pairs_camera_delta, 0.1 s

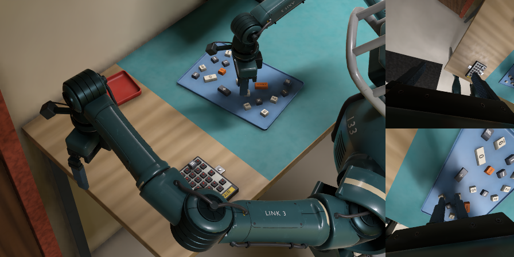R 134 -112 1725, 2 63 78, -13 -77 63, 23. L -184 65 1276, 2 62 78, 48 -69 54, 110. Base. Camera 1340, -2 -62 -78

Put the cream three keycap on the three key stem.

R: position x=+13 y=-5 z=+25 rotation rx=+0.3 ry=+2.1 rz=+2.3 | L: position x=+0 y=+0 z=+0 | base forward=+0 left=+0 turn_left=+0.0
